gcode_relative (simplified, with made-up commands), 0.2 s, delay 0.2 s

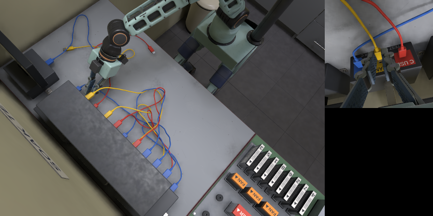R 710 -152 875, 58 0 -82, -1 100 0, 13. Base. Camera 851 229 1786, -31 -15 -94, -69 71 12

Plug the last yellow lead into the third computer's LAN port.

G91 G1 X9.0 Y0.1 Z-0.3 A0.0 B0.0 C0.0 S0.0
